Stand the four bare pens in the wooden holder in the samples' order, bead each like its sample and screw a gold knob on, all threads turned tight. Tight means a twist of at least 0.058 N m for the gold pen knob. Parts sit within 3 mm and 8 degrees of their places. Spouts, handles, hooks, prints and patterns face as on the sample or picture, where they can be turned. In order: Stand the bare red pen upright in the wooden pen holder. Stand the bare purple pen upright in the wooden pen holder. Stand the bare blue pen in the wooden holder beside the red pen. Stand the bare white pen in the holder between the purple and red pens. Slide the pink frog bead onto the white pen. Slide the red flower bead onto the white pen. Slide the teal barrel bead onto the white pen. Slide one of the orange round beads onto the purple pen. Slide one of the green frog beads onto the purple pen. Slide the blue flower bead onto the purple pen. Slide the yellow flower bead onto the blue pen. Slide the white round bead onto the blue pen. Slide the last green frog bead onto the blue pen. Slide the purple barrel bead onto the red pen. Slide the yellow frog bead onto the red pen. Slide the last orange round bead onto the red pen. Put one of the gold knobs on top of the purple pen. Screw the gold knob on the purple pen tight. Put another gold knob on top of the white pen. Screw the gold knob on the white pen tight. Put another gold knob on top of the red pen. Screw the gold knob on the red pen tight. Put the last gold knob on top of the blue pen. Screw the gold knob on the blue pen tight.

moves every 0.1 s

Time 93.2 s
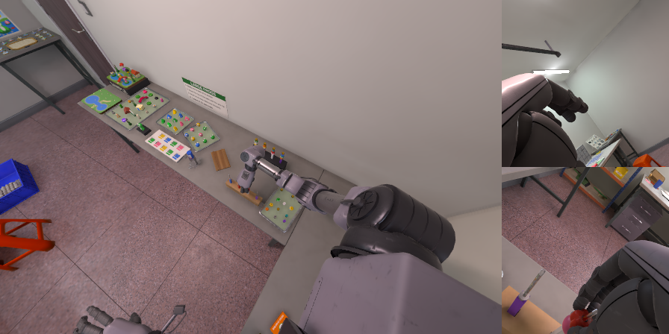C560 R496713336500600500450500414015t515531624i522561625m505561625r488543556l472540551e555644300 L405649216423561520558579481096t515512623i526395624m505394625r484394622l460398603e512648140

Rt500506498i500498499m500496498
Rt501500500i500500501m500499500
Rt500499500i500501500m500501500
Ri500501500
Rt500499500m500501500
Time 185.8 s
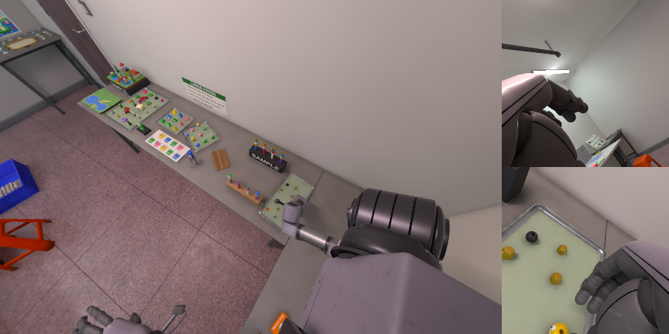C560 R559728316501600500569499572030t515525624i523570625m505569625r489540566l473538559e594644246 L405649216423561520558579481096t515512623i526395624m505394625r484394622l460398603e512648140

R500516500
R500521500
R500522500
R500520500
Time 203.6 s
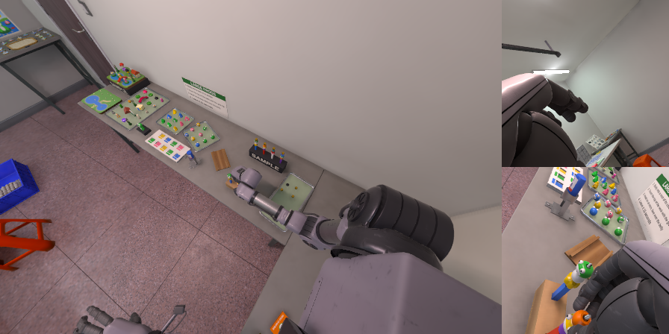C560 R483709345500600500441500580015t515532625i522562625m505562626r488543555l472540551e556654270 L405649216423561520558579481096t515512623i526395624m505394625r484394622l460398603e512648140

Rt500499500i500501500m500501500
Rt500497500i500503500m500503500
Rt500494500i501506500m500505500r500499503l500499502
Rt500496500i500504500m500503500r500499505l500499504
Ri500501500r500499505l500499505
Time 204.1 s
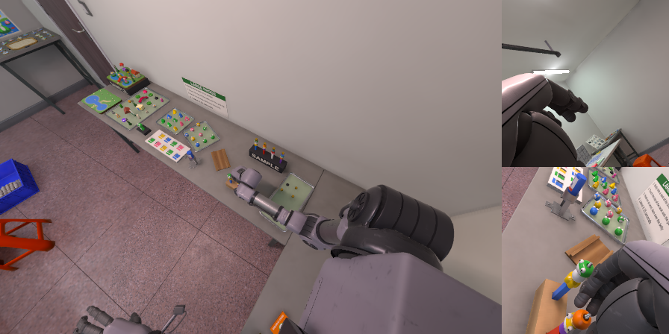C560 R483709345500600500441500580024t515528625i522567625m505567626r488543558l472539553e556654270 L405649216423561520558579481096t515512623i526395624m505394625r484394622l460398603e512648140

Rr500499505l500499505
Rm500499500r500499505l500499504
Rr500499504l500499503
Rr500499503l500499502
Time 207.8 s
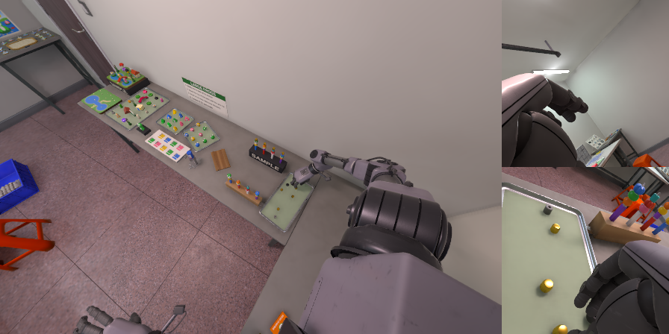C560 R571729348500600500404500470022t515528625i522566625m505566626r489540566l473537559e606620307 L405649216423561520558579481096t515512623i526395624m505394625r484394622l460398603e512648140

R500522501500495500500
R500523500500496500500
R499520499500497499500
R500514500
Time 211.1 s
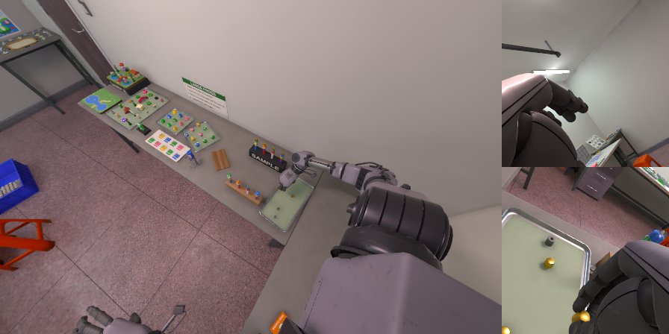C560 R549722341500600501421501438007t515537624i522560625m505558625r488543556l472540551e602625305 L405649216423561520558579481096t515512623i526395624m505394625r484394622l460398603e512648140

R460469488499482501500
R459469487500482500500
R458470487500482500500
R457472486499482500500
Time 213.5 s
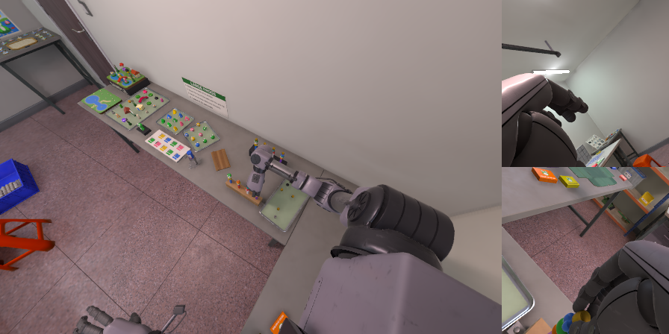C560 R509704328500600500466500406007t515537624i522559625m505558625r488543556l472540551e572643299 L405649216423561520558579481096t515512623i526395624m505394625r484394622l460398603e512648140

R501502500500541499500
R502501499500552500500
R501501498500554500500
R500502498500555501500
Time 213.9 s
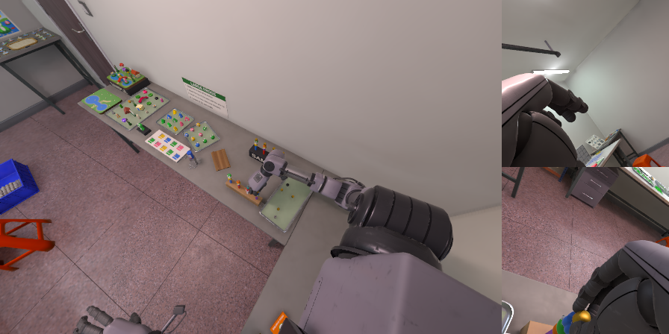C560 R510704328501600500415501447007t515537624i522559625m505558625r488543556l472540551e590638296 L405649216423561520558579481096t515512623i526395624m505394625r484394622l460398603e512648140

R499502499501554501500
R500501498501555501500
R499501497500555501500
R499501498500554500500
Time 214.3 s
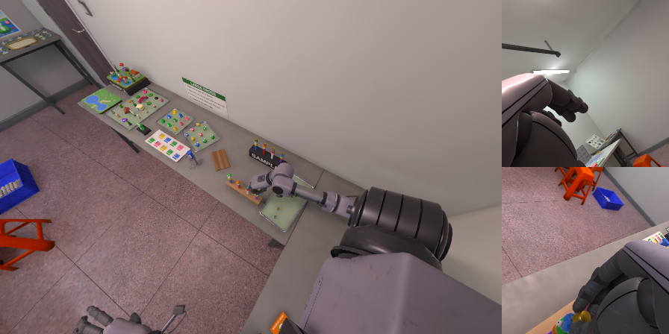C560 R509704328501600499402501521007t515536624i522559625m505558625r488543556l472540551e598641278 L405649216423561520558579481096t515512623i526395624m505394625r484394622l460398603e512648140

R499501499501554500500
R499502499501555500500
R499502499501556499500
R498501499501554499500
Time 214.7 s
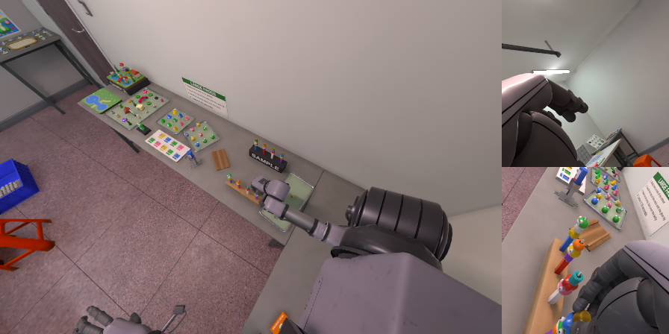C560 R509704328500600499445501584007t515536624i522559625m505558625r488543556l472540551e584649255 L405649216423561520558579481096t515512623i526395624m505394625r484394622l460398603e512648140

R498501499501554499500
R499501500500554499500
R499501500500555499500
R499501501500555499500
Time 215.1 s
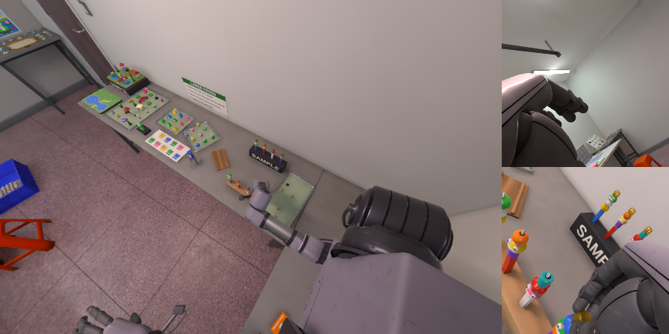C560 R509704328499600499519501598007t515536624i522559625m505558625r488543556l472540551e564653248 L405649216423561520558579481096t515512623i526395624m505394625r484394622l460398603e512648140

R499501500500556499500
R500501501500554499500
R500501500500553499500
R500501500500545499500
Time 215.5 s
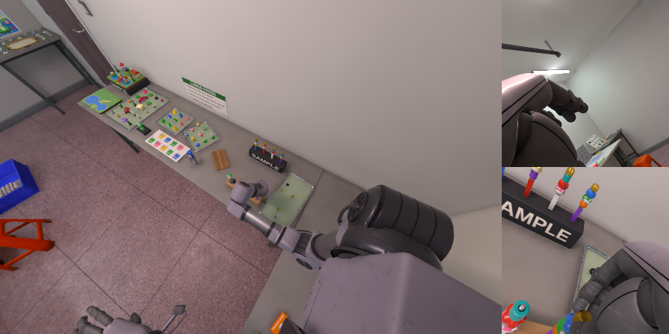C560 R508704328499600500583501556007t514537624i522559625m505558625r488543556l472540551e547654257 L405649216423561520558579481096t515512623i526395624m505394625r484394622l460398603e512648140

R500501500499534499500
R500501500499520499500
hold
hold
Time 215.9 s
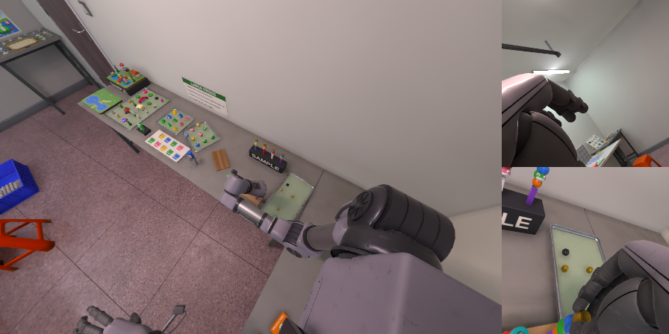C560 R508704328500600500596500528007t515537624i522559625m505558625r488543556l472540551e541653264 L405649216423561520558579481096t515512623i526395624m505394625r484394622l460398603e512648140

hold
Rt500508498m500496499
Rt500503499i500498499m500499499
Rt500499500i500501500m500501500
hold
Ri500501500m500501500
R500500500t500499500i500501500m500501500
Rt500497500i500503500m500503500
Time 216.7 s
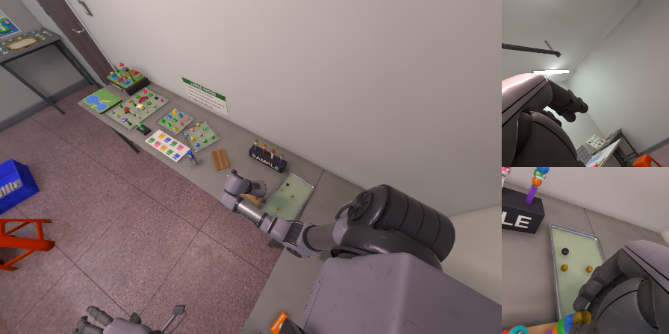C560 R508705328500600500596500528011t514534624i522561625m505560625r488543556l472540551e541653264 L405649216423561520558579481096t515512623i526395624m505394625r484394622l460398603e512648140

Rt500494500i501506500m500506500r500499503l500499502
Rm500504500r500499505l501498505
Rt501497500i500502500r500499505l501498507
R500500500500497500500i500499500r500499505
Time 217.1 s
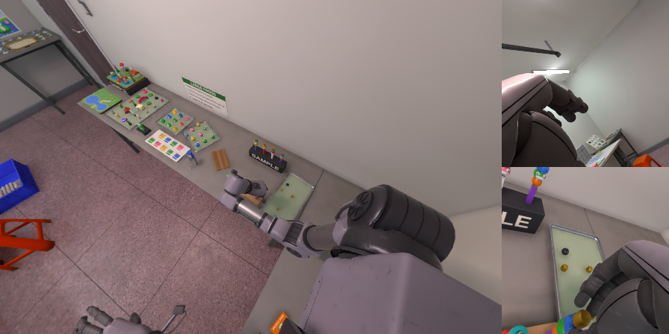C560 R508705328500600500596500528022t514529624i522566625m505565625r488542560l473538555e541653264 L405649216423561520558579481096t515512623i526395624m505394625r484394622l460398603e512648140

R500500500500479500500r500499505l500500504
R500500499500459500500r500499504l500500502
R501500498500448500500
R501499499500446500500
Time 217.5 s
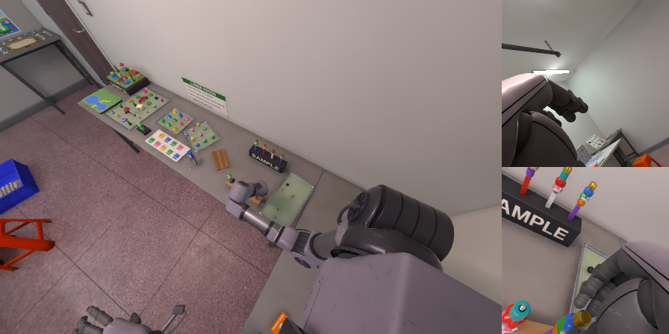C560 R508705328500600499572501569021t515529624i522565625m505565625r489541565l473538559e549654255 L405649216423561520558579481096t515512623i526395624m505394625r484394622l460398603e512648140

R501498500501446500500
R501499499501445501500
R502499499500446501500
R501498500500445501500
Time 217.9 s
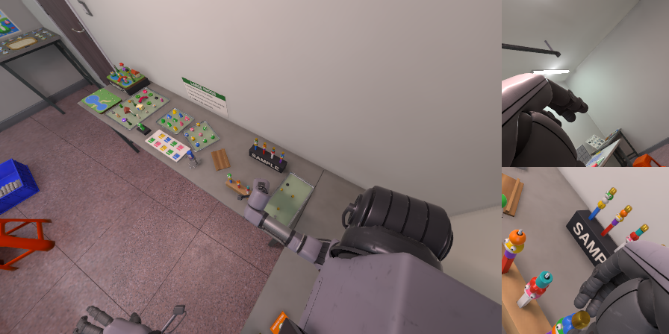C560 R509704328501600499503501600021t515529624i522565625m505565625r489540565l473538559e568652248 L405649216423561520558579481096t515512623i526395624m505394625r484394622l460398603e512648140

R501498501501446501500
R501499500501446501500
R501500500500446501500
R500499500499445501500
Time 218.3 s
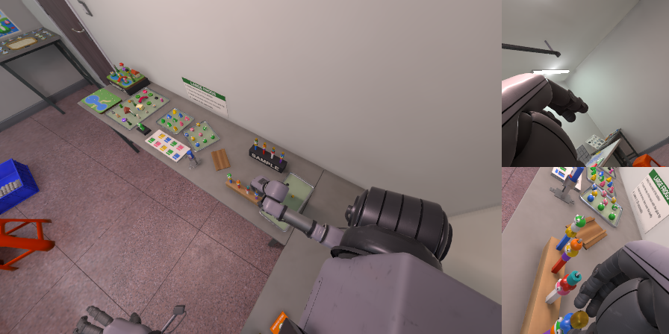C560 R509704328501600500433501574021t515529624i522565625m505565625r489540565l473538559e587648258 L405649216423561520558579481096t515512623i526395624m505394625r484394622l460398603e512648140

R501499500499445501500
R501499501499447501500
R500500501499446501500
R500499501499446501500
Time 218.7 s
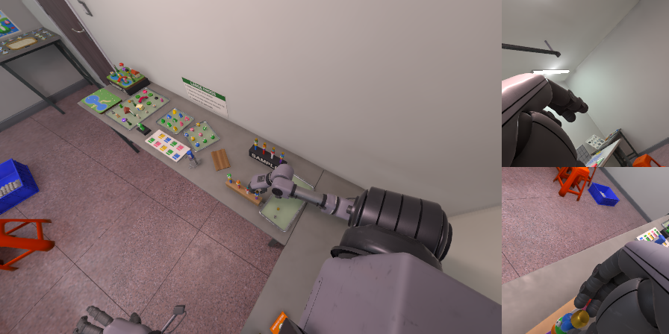C560 R509704328501600501400501506021t515529624i522565625m505565625r489540565l473538559e598640283 L405649216423561520558579481096t515512623i526395624m505394625r484394622l460398603e512648140

R500498501499445501500
R500499501499445500500
R499499501499445500500
R499499500499446500500
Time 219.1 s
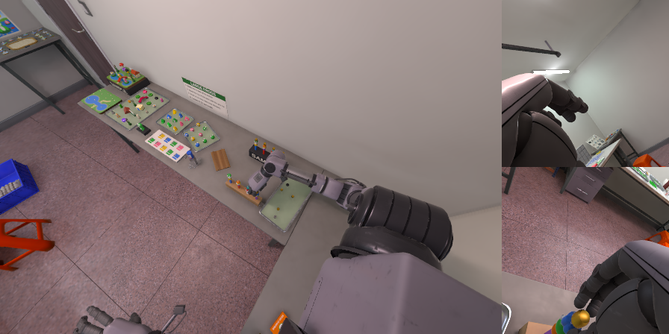C560 R509704328500600501425501434021t515529624i522565625m505565625r489540565l473538559e587639297 L405649216423561520558579481096t515512623i526395624m505394625r484394622l460398603e512648140

R499499500499454500500
R500499500499465500500
R500499500499480499500
hold
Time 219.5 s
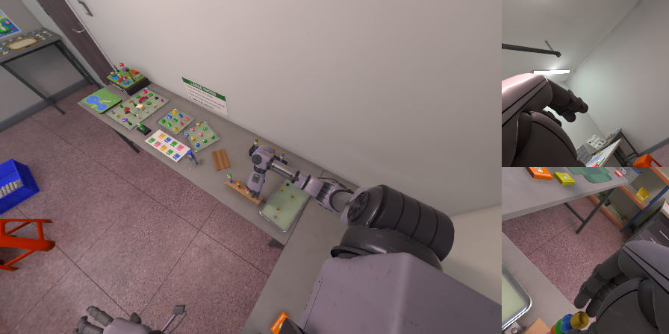C560 R509704328499600500466500406021t515529624i522565625m505565625r489540565l473538559e572643299 L405649216423561520558579481096t515512623i526395624m505394625r484394622l460398603e512648140

hold
R500500500500500500500t500502500m500498500
R500500500t500505500i500496500m500495500
hold
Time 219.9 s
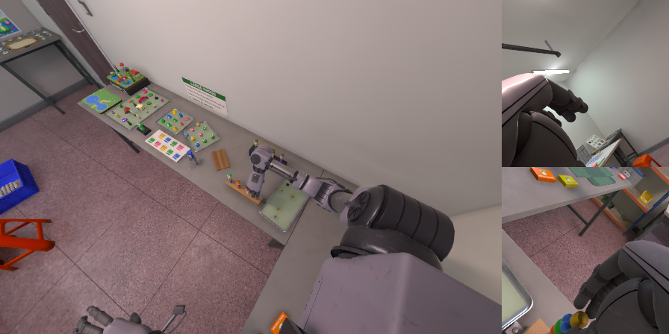C560 R509704328500600500467500406016t515532624i522563625m505562625r489540565l473538559e572643299 L405649216423561520558579481096t515512623i526395624m505394625r484394622l460398603e512648140

Rt500505500i500496500m500495500
Rt500504500i500496500m500495500
Rt500502500i500496500m500495500
Rt500499499i500498500m500500499
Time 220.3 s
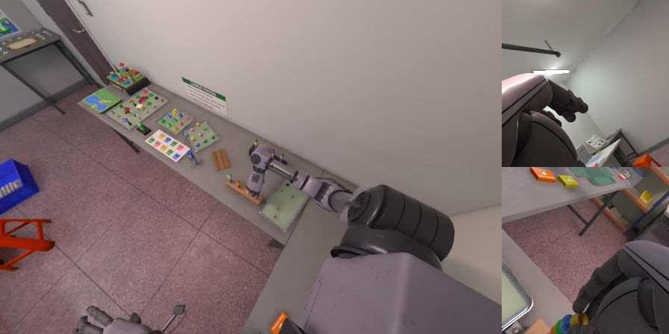C560 R509704328500600500467500406010t515533625i522559625m505558626r489540565l473538559e572643299 L405649216423561520558579481096t515512623i526395624m505394625r484394622l460398603e512648140

Rt500507498m500498498
Rt501513496i500497499m500496498r500500497l500500498
Rt502517495i500495498m500493497
R500500500500503500500t502514495i500494497r500500497l500500497
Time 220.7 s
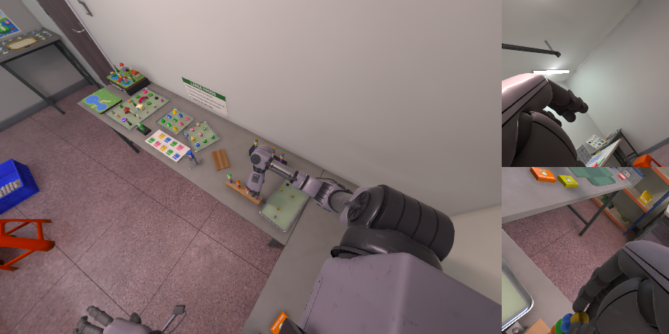C560 R509704328500600500466500406008t515536624i522560625m505559625r489541563l473538557e572643299 L405649216423561520558579481096t515512623i526395624m505394625r484394622l460398603e512648140

R500501500500522500500t501513496m500492497r500500497
R500501500500543500500i499493498l500500498
R502500499500554500500r500500497l500500498
R501500499500556500500
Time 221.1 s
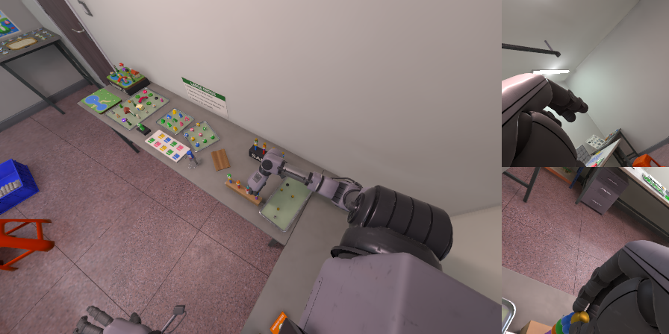C560 R509704328501600501419501441008t515536624i522559625m505558625r489541560l473538555e586639297 L405649216423561520558579481096t515512623i526395624m505394625r484394622l460398603e512648140

R500500499500557501500r500501497l500501498
R499500499501556501500
R499500499501555501500r500501498l500501498
R498500499501557501500
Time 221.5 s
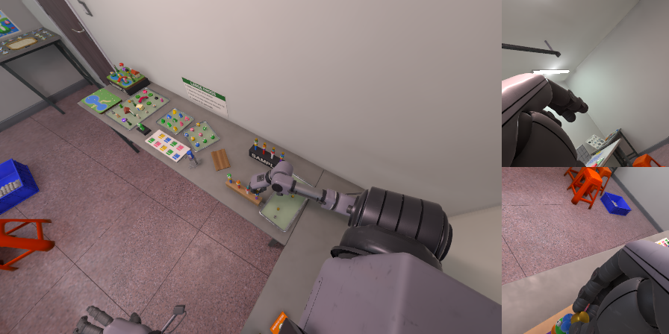C560 R509704328501600500401501516008t515536624i522559625m505558626r488542557l473539553e598639283 L405649216423561520558579481096t515512623i526395624m505394625r484394622l460398603e512648140

R499500499501557501500t502513496r500501499l500501498
R499500499501556500500
R499500500501557500500
R499500500501556500500
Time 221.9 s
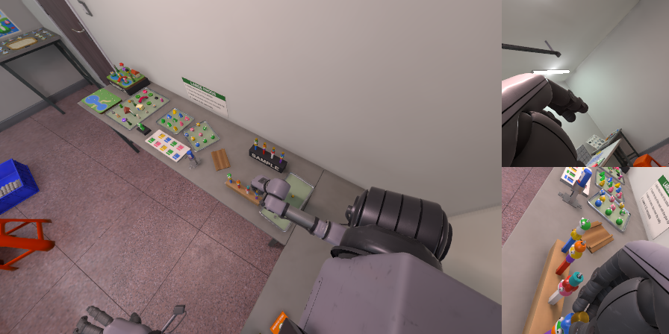C560 R509704328500600499443501582008t515536624i522559625m505558626r488543556l472540551e587648259 L405649216423561520558579481096t515512623i526395624m505394625r484394622l460398603e512648140

R499500500501557499500
R499500500501557499500
R498500501501557499500
R499500501501557499500
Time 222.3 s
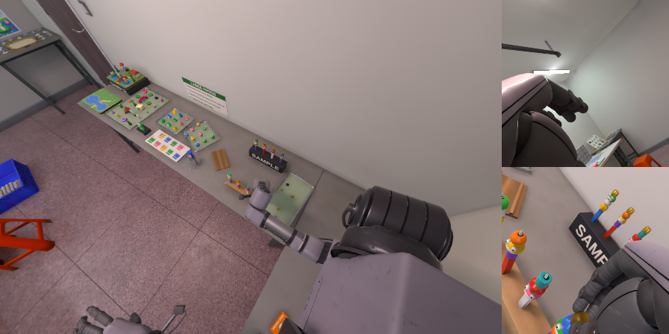C560 R509704328499600499519501598008t515536624i522559625m505558626r488543556l472540551e567653248 L405649216423561520558579481096t515512623i526395624m505394625r484394622l460398603e512648140

R499500501501556499500
R499500501500555499500
R500500501500546499500
R500499501500535498500t502510497i500495498m500494497l500501500
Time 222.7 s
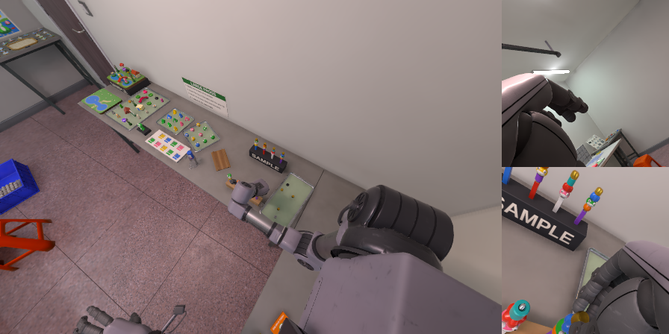C560 R509704328499600500578501562008t515536624i522559625m505558626r488543556l472540551e550654255 L405649216423561520558579481096t515512623i526395624m505394625r484394622l460398603e512648140

R501499500500520498500t501503499i500498499m500498499l500501500
R500500500500508499500t500499500i500501500m500501500l500499500
Rl500499500
R500500500i500501500m500501500
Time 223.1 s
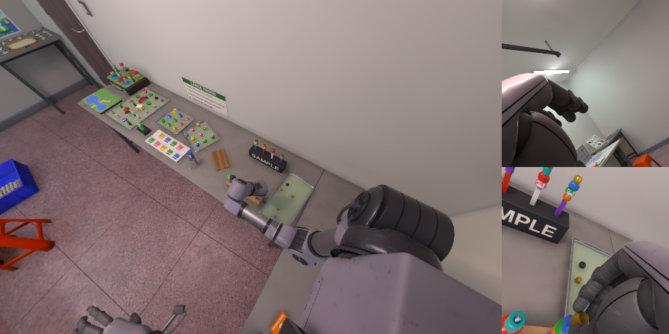C560 R509704328500600500585500552011t515534624i522560625m505560626r488543556l472539551e546653259 L405649216423561520558579481096t515512623i526395624m505394625r484394622l460398603e512648140

Rt500499500i500501500m500501500
Rt500497500i500503500m500503500
Rt500494500i501506500m500506499r500499503l500499502
Rt500496500i500504500m500505499r500499505l500499504
